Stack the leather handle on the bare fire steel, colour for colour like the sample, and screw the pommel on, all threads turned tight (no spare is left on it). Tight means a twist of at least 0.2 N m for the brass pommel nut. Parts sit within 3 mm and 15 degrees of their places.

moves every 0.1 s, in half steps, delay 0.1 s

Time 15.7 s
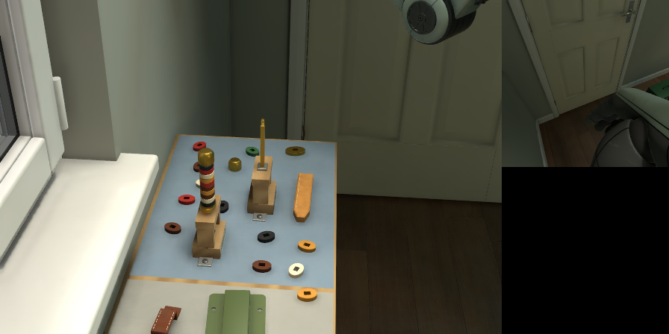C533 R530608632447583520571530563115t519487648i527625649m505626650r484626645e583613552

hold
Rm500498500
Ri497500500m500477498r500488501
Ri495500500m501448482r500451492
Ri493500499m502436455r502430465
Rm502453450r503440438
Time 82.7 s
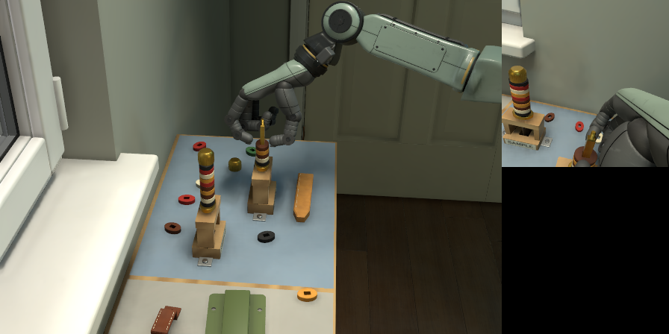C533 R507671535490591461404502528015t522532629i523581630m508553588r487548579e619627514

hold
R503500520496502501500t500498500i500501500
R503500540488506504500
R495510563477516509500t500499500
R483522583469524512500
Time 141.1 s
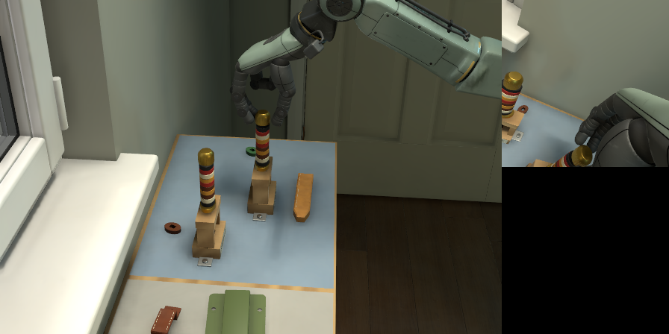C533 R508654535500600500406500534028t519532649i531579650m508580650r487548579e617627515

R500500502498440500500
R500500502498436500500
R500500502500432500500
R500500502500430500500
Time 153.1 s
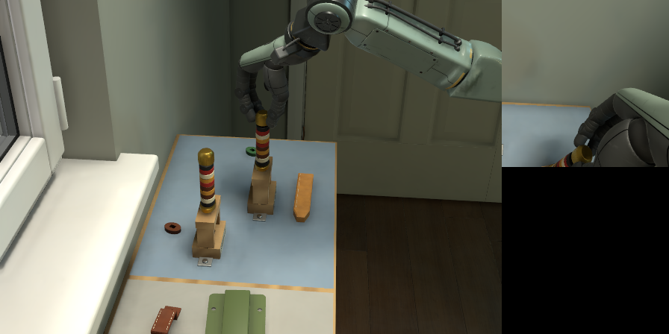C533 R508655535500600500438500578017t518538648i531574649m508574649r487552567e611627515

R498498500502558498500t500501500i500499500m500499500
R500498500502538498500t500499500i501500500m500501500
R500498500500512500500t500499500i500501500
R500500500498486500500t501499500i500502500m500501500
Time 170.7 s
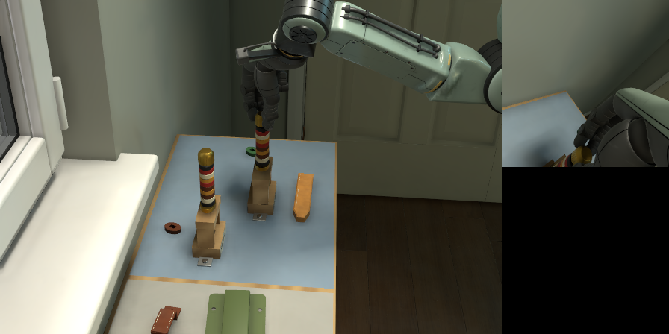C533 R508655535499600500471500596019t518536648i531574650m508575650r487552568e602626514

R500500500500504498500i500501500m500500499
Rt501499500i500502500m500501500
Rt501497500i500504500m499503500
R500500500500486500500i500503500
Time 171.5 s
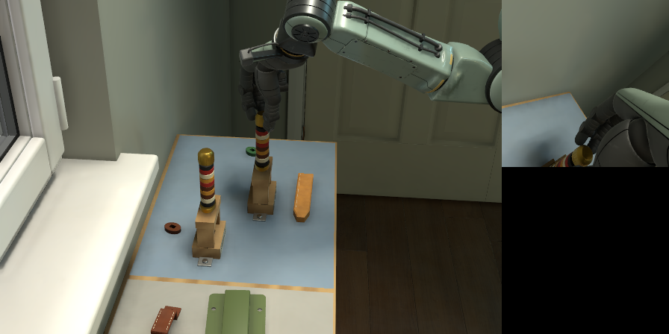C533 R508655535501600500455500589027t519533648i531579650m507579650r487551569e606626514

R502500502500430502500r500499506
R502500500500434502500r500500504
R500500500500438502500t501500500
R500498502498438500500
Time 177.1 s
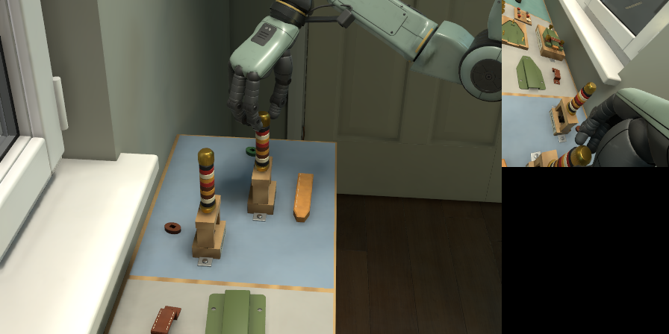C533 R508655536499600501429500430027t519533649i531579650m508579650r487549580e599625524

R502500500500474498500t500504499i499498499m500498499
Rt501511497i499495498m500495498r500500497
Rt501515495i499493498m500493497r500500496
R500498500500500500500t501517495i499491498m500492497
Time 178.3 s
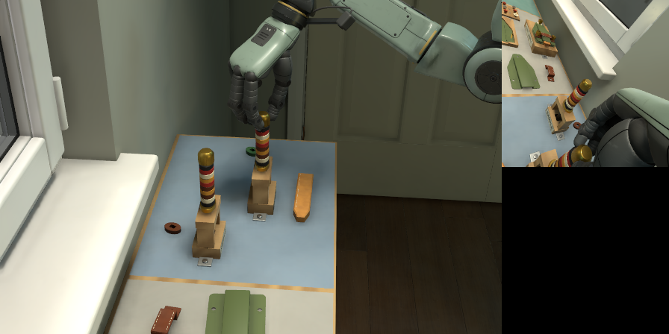C533 R508655536501600500414501449017t519538648i531574650m508574649r487550571e604626521

R500500498500568500500t502510497
R500500500502566500500t502509498i499496499m500496499r499502499
R500498498502564502500t502508498
R500498498502562502500
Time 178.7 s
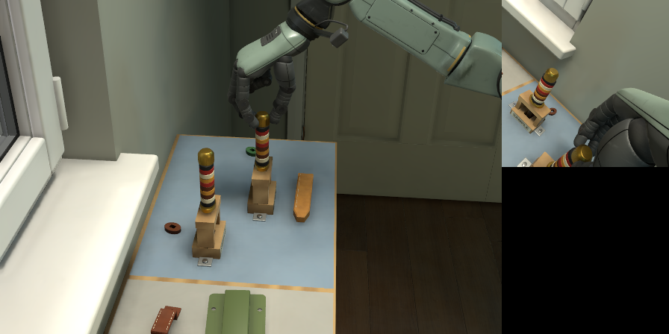C533 R508655536501600499400501500017t519538648i531574650m508574650r487551568e614627516

R500500498500562500500
R500500498500562500500t501507498
R500500498502562500500
R500500498502562500500t501506499i499497499m500497499
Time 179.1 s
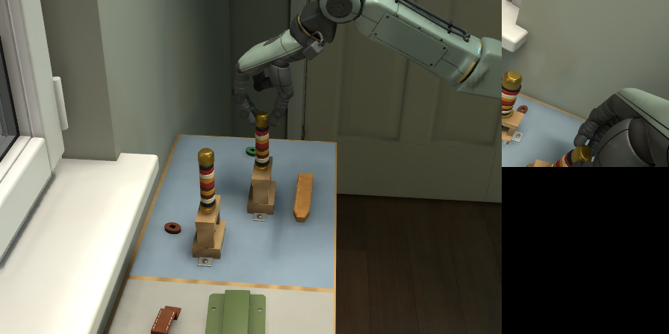C533 R508655535500600499411500546017t519538648i531575650m508574650r486552568e617627515

R500500498500566500500
R498500500500570498500
R498500500500570498500t501505499i500498499m500497499
R498500498500562498500t501502500i500499500m500499500
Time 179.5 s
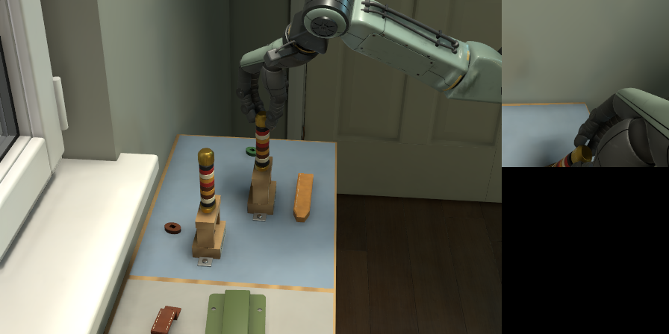C533 R508655535500600500444500583018t519538649i531574650m508575650r486552568e610627515

R500500498500548498500t501500500i500501500m500499500
Rt500499499m500500499
R500500500500498498500t500499499i500501500m500500499
R502500500500472498500t500499500i500502500m500501499
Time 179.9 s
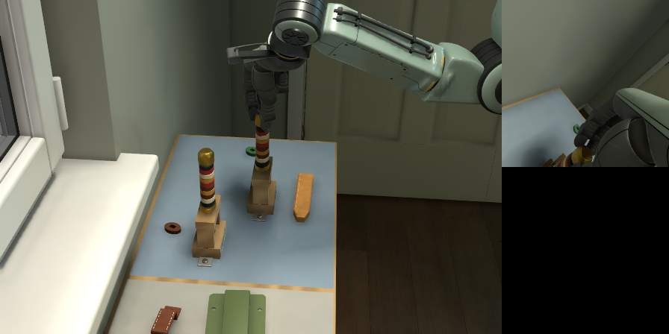C533 R508655535500600500476500597020t519536649i531575650m508576651r486552568e601626513

R502500500500452500500t500497500i500503500m500503500
R502500502498438500500i500503500m500504500
R502500502498430500500
R500500500500430502500r500498504
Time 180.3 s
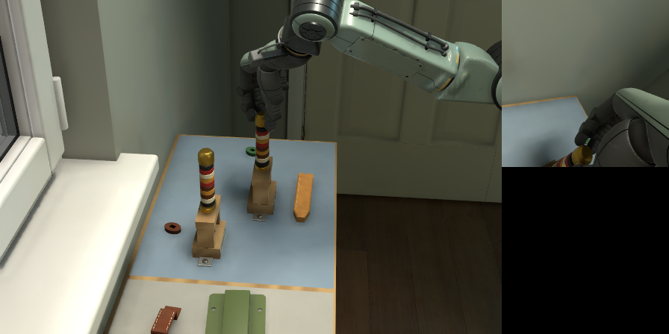C533 R508655535501600500446500584026t519534648i531578650m508578650r486552568e608627515

R500500500500434502500t501500500i500501500r501497508
R500498502500436500500r501497508
R500500502500438500500r500499506
R500500502498440502500r500499504
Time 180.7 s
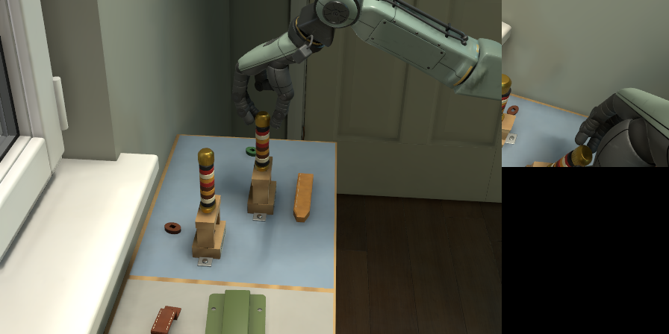C533 R508655535501600500412501547028t519533648i531579650m508580650r487549575e616627515

R502500502498440502500r500500503
R502500502498438500500
R500500500500438500500r500500501
R498500502500436500500
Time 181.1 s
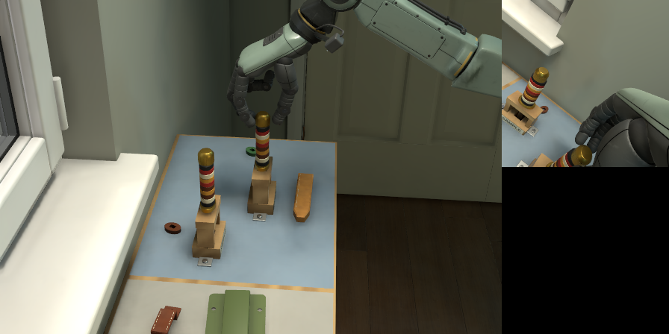C533 R508655536500600500400500502028t519533648i531580650m508580650r487549579e615627515

R500500502500434500500
R498500502500428500500
R498500502500420498500
R498500502500422498500t500501500i500497500m500497500
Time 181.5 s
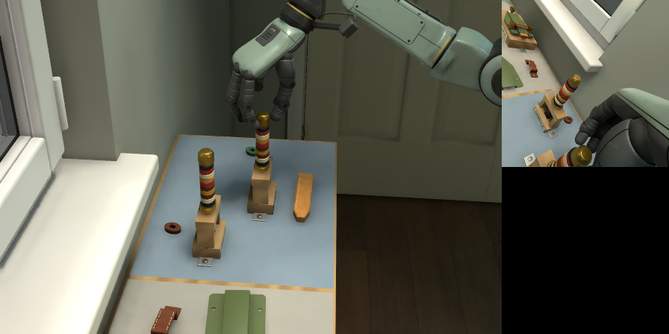C533 R508655536499600501412500452028t519533648i531580650m508580650r487548579e606626520

R498500500498436498500t500504500i500494500m500495500
R500500500498456498500m500495500
R502498500500482498500m500496500
R502500500502508498500t500501500m500499500
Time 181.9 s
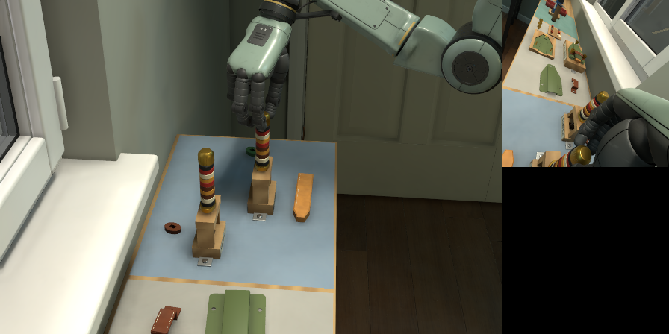C533 R508655536500600500445499417021t520535648i531575650m508576650r487548579e593623527

R502500500500534500500t501510497i499494498m500496498r500500498
R500500500500552500500t502516495i498491497m500493496r500500496
R500500500500568500500
R502498498500578500500t502517495i498490497m500491497r500500496
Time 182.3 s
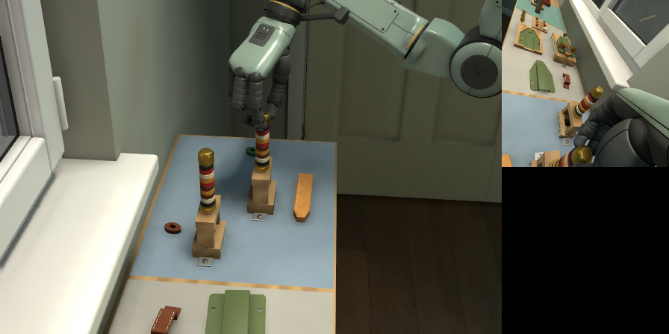C533 R508655536500600500428500430017t519537648i531574650m508574649r487548578e599625524

R502498498502576500500t502518495r500500497
R500498500502570502500r500500497
R500498500502566502500t503517495m499492497r500501497
R500498498502564502500t502514496i499492498m499493497r500501497
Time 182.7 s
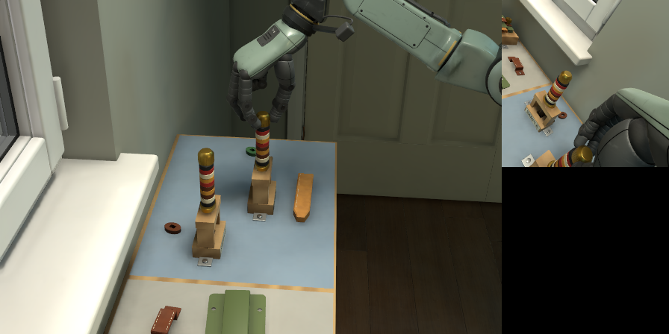C533 R508655536501600500402501479016t519538648i531573650m508574650r487548573e611627517

R500498498500562502500t502512497i499493498m500494498r500501497
R500498498500562500500t502511497r500501497
R500500498502562500500t502509498i499494498m500495498
R500500498502562500500t502508498i499495499m500496498r500501498
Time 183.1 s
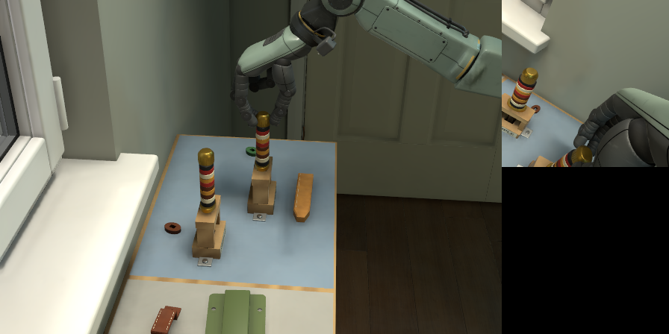C533 R508655536500600499404500528017t519537648i531573650m508574650r487550569e617627515

R500500498500562500500t501507498r500502499
R500500500500564500500
R500500500500568500500i499496499m500497499
R498500498500572498500
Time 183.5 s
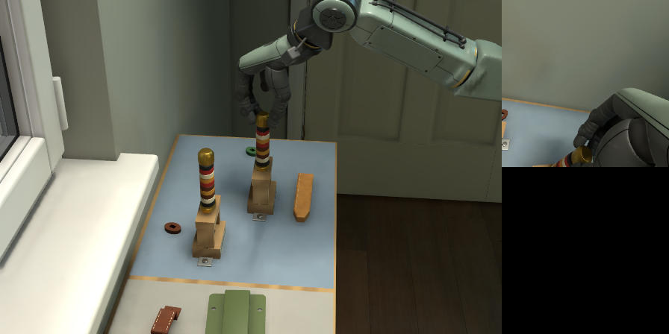C533 R508655535500600500428500569018t519537648i531573650m508574650r486552567e614627515

R498500498500570498500t501504499i500498499m500498499
R500500500500558498500t501500500i500499500m500499500
R500498500500540498500t501499500i500501500m500499499
R500498500500518498500m500500499
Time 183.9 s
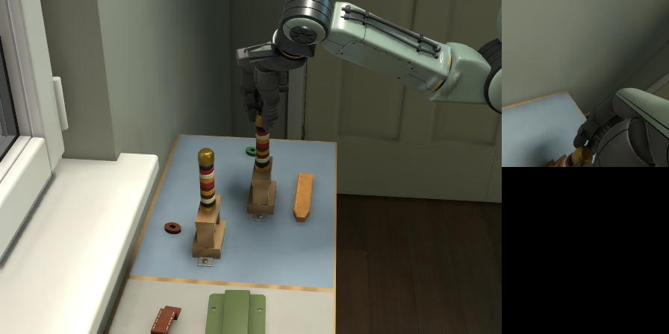C533 R508655535500600500470500595019t518536648i531573650m509576650r486552567e602626514

Rt500499500i500502500
R500500500500500500500t500499500m500501500
Rt500497500i500504500m500503500
Ri500503500m500504500
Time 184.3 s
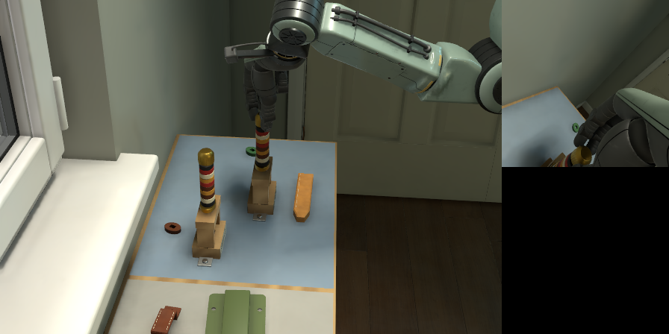C533 R508655535500600500478500598022t519534648i531575650m509576650r486552567e600625513

R500500500500488500500t500499500i500502500m500502500
R500500500500466500500i500502500m500501500r500498505
R502500500500446500500r500499506
R504500501500434500500r500499506
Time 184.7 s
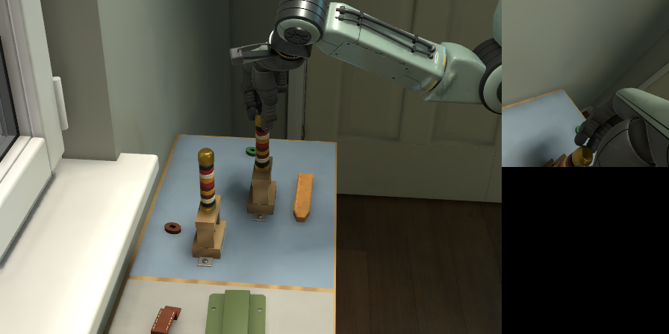C533 R507655535500600500467500594027t519532648i531578650m509579650r487552568e603626514

R502500502500428500500r500499506
R500500500500430502500r500498505
R500500500498434502500r500498505
R502500502498436500500
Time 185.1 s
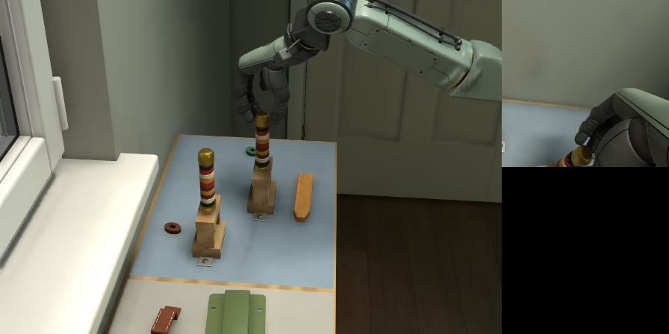C533 R508655535501600500424500565028t519533648i531580650m509579650r487549577e614627515

R502498502500438502500
R500498502500438502500
R500500502498438500500
R500500502498438500500
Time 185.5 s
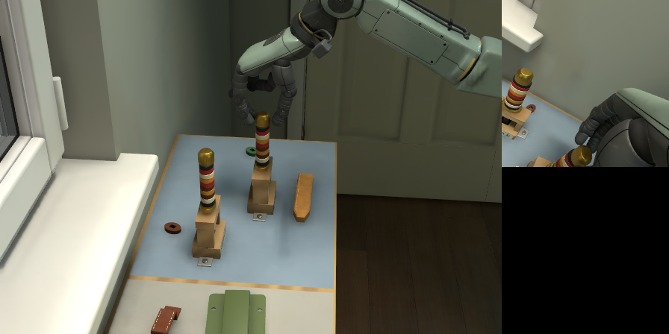C533 R508655535500600500403500522028t519533648i531580650m509579650r487548580e617627515

R500500502500436500500
R498500500500434500500
R498502500500430500500
R500500502500426500500
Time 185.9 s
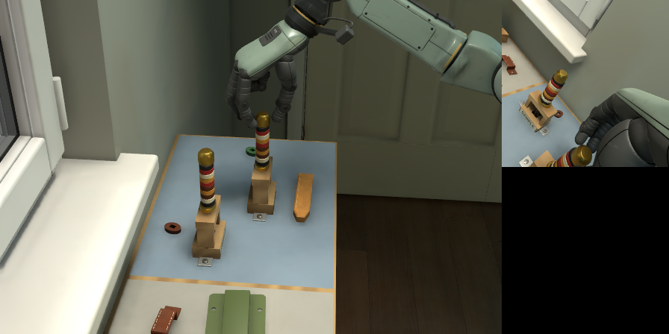C533 R508655536500600500404500474028t519533648i531580650m509579650r487548580e611627518

R500500502500422498500
R498500502500426498500t500503500i500495499m500497500
R498500502498440498500t500504500i500494499m500495500
R500500500498464498500
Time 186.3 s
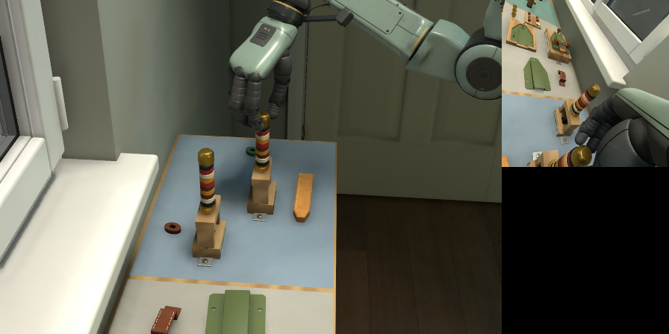C533 R508655536499600501433500426026t519533648i531579650m509579650r487548580e597624525

R500500500500490498500t500504500
R502500500500516498500t501509498i499496499m499497498r500500499
R502500500500538500500t502518494i498492497m499492496r500500496
R502500500500558500500t503522493i498490497m499490496
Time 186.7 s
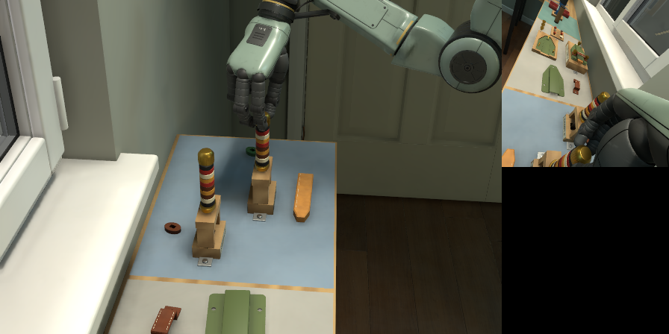C533 R508655536500600500442500419019t519537649i531575650m508575650r487548580e594624527

R502498498502572500500t503519493r500500496
R500498498502578500500t503520493i498489497m500489496r500500497
R500498498500574502500t503519494r500500497
R502498498500570502500t503518494i498490497m500490496r500501497
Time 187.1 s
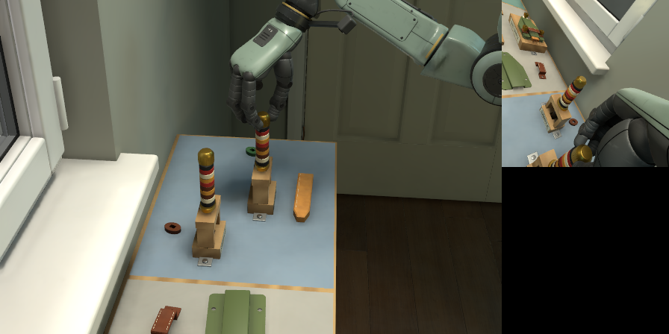C533 R508655536501600500409501458016t519539648i531574649m508574649r487548575e606626520

R502500500502566500500t503517495i498491497m499491497r500501497
R500500500502564500500t503515495i499493497m499492497r500501497
R500498498500562502500t503514496i499493498m499493497r500501497
R500498498500562502500t503513496r500501497
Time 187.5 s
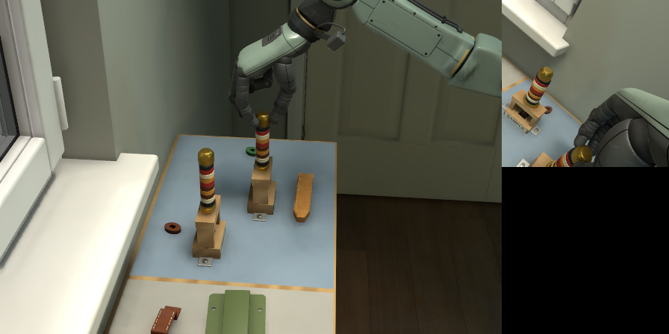C533 R508655536501600500400501508016t518538648i531573649m508574649r487549571e616627515

R500498498502562500500r500501498
R500498498502562500500t504513497m500494498r500502499
R498498498500564500500t504512497
R498498498500566498500i498494498
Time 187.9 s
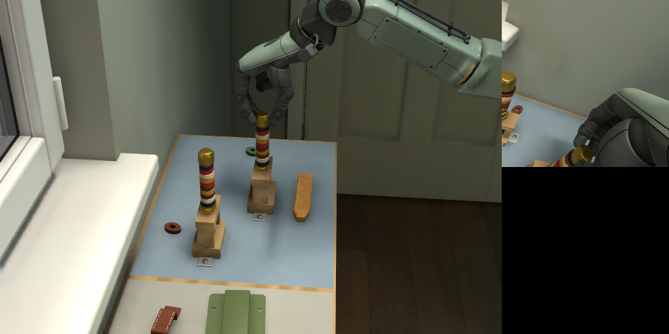C533 R508655535500600500415500552016t518538648i531573650m507574649r487551568e617627515

R498500498500570498500
R500500500500574500500t504510498i499495499m500494498
R500500500500566498500t502505499i500498499m500497499
R500498498500552498500t500501500i501500500m500499500
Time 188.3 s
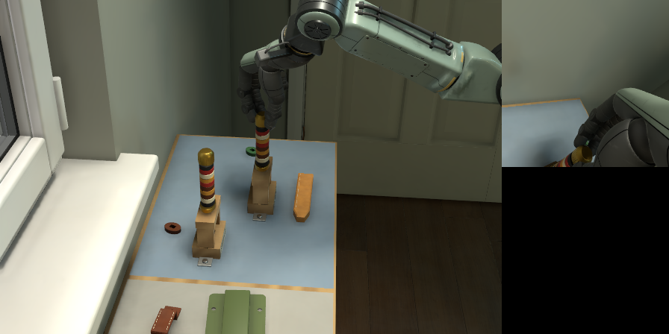C533 R508655535499600500453500588017t518538648i531573650m508575650r487552568e607626514

R500498498500530498500t500500499i500501500m500500499
R500500500500506498500t500499500i500501500m500500499
R500500500500480498500t501499500i499501500m500501499
R500500500500456500500t501498500i500502500m500502500
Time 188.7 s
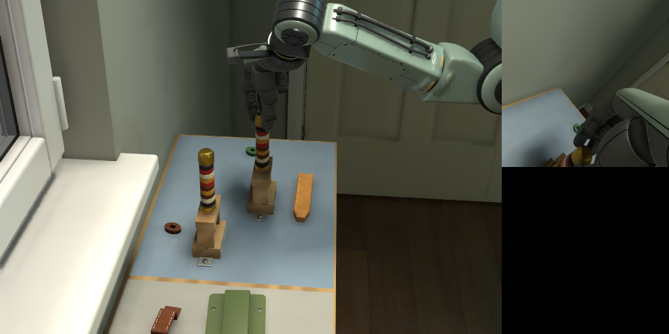C533 R508655535500600500476500597020t517536648i532575650m508576650r487552568e601626513

R502500502500442500500t501498500i500503500m500503500
R502500502500432500500i500502500
R502500500500428500500i500502500r500498504
R502500500498432502500t501499500r500499506
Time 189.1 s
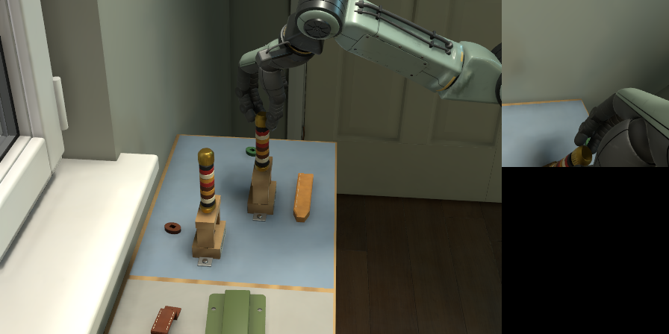C533 R508655535501600500439500579025t518534648i531577650m508579650r487552568e610627515

R500498502498436502500i500502500r500499506
R500500502500438502500r500499506
R500500502500438502500r500498505
R500500500498438500500r500498505
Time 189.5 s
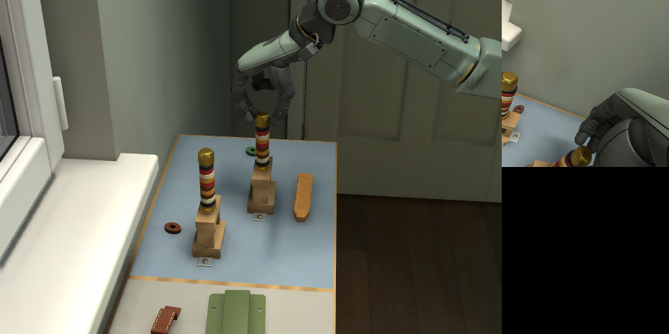C533 R508655535500600500408500540027t519533648i531579650m508579650r487550575e617627515

R500500502498440500500
R500500502500442500500
R500500502500448500500
R500500500500460500500
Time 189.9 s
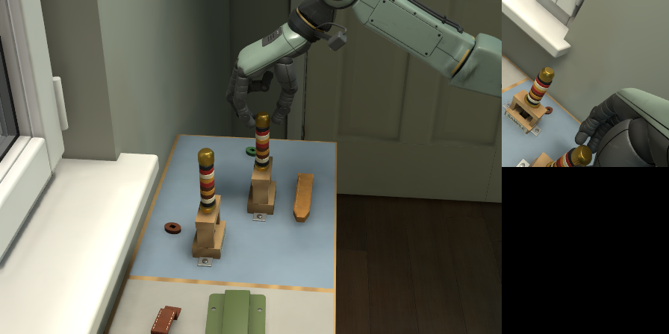C533 R508655536500600500400500494027t519533648i531580650m508579650r487548580e614627516

R500500500500480500500
hold
hold
Ri499499500
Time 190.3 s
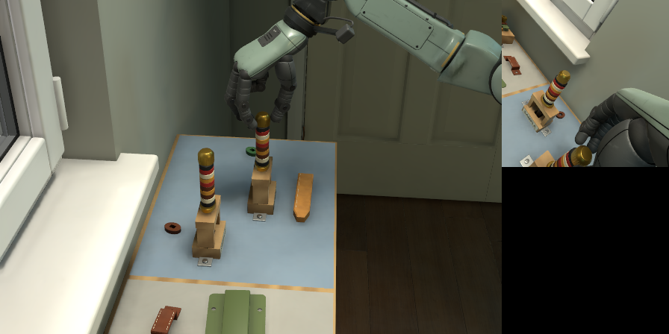C533 R508655536500600500403500476027t519533648i531580650m508579650r487548580e611627517

Rt501503500i499496500m500496500
Ri500495500
R500500500498502500500i500495500m500496500
Rt500503500i500495500m500496500
R500500500500504500500t500498500i500498500m500495500
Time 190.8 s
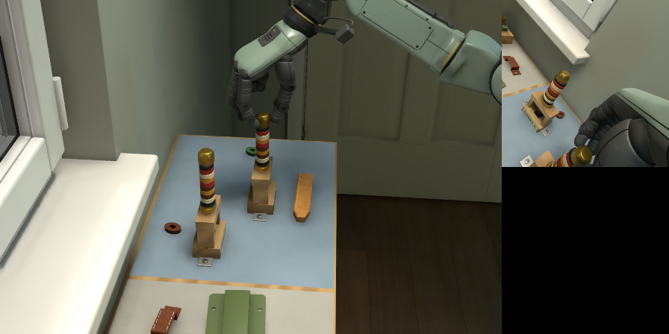C533 R508655536500600500403500477021t519536648i531575650m508576650r487548580e611627517

R500500500500506500500t500499500m501500500
R500500500500512500500t501514497i499494498m500495498r500500498
R500500500500522500500t503527491i498487495m499489494r500500496
R500498500500532500500t503525492
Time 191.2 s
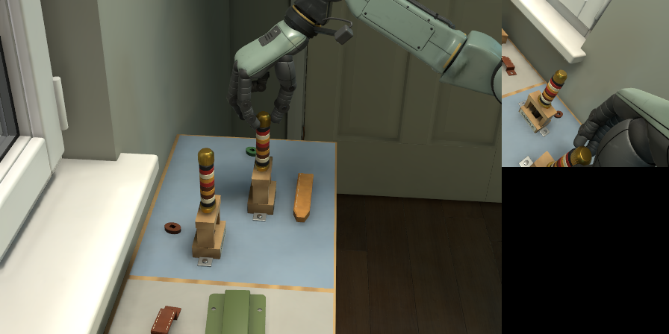C533 R508655536500600499402500482019t519536648i531573650m508574650r487548579e612627517

R500498500500536500500t504525491i497486495m499487494r500500496
R500498498502538500500i497486495r500500497
R500498498502538500500t506527491i497485495m500486494r500500497
R500496500500538500500t506527490m500486494r500501497
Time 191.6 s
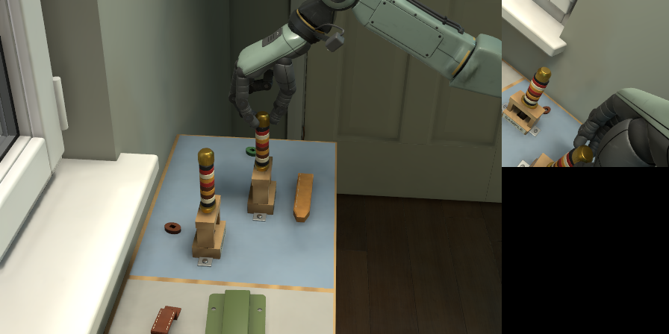C533 R508656536501600499400501508015t517539648i531572649m507573649r487548574e616627515

R500496500500538500500t507528490r500501497
R500498500502538500500t509532488i497483494m500483492r500501497
R500498500502536500500t510534486i497483493m500482491r500501497
R500498500500532500500i496482493
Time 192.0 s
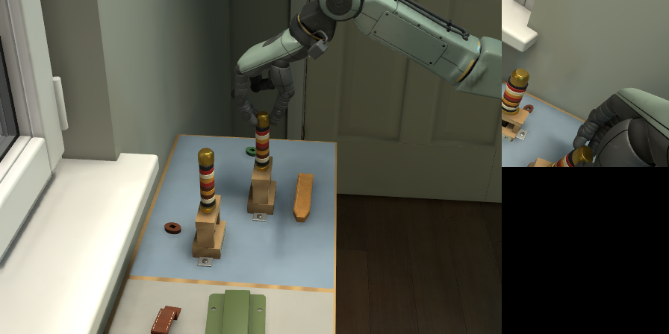C533 R508656535500600500407501536014t516539648i531571650m508573650r487549571e617627515

R500498500500520500500r500501498
Rt509534486r500502499
hold
hold
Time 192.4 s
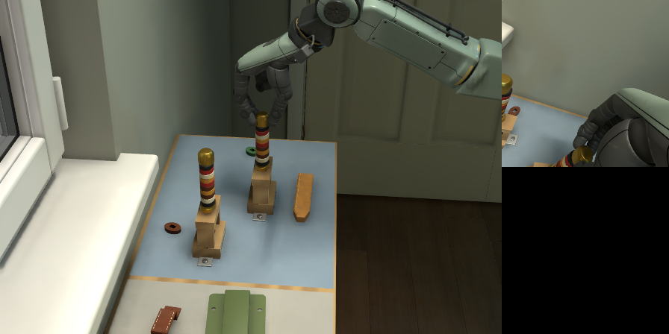C533 R508656535500600500414500550015t517539648i531571650m509574650r487551568e617627515

hold
hold
R502496500t510534486
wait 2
Rt508526491i497486495m498486494
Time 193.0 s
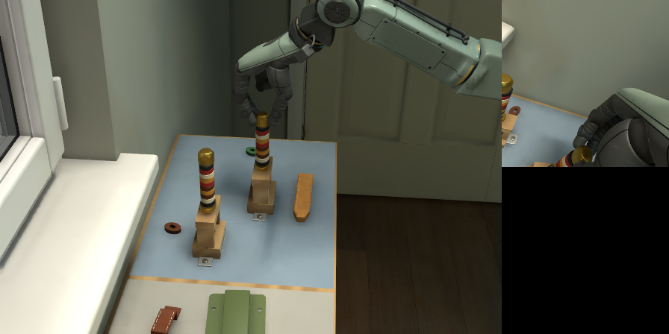C533 R508655535500600500413500550015t517538648i531571650m509574650r487552568e617627515

R502496500500498500500t502509498i499495499m499495498
R502496500500494500500t499500500i500501500m501500500
R500498500500488500500t499499500m501501500
R500498500500470500500m501501500
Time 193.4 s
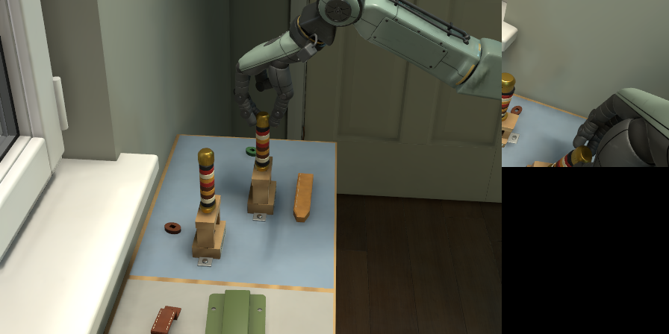C533 R508655535500600500412500547018t517537649i532573650m509574650r487552568e617627515

R502498502500450500500t500500499i500500499m500501499
R502500502500446500500t503510498i499495499m499494498r500497511
R500500500500464500500t504524493i497488496m498488495r500497509
R500500500500482500500t506536487i496481494m498482493r500499503
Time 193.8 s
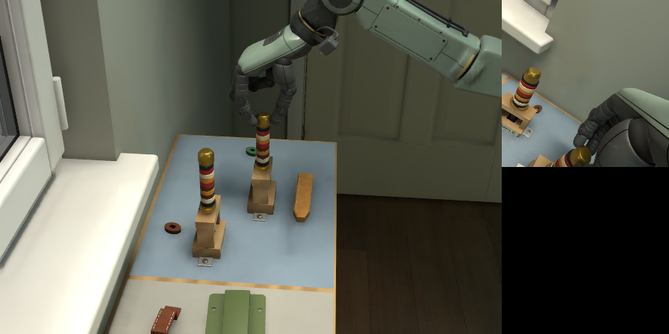C533 R508655536500600500401500515018t518537648i532574650m509574650r487550573e617627515

Rt505537485i496480492m498483492r500500497
R500498498498502500500t504531488i497482493m499485493
Rt503524491i498485494m500488495r500501497
R500500500500504500500t503524491r500501497
